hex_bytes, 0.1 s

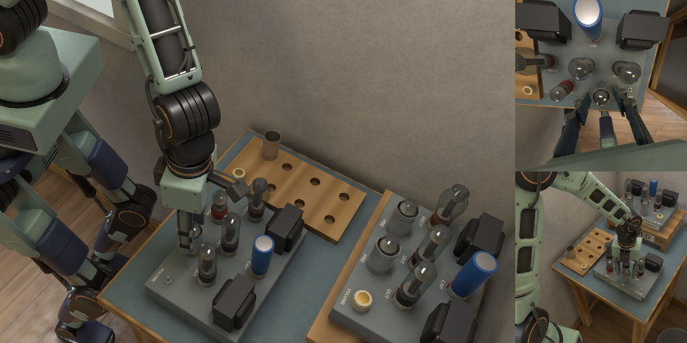R -51 720 447, 1 100 0, -19 0 -98, 50. Base. Camera 833, 7 78 63, 100 -8 0

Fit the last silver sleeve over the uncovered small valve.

8097EB6F9800802826A38800800800
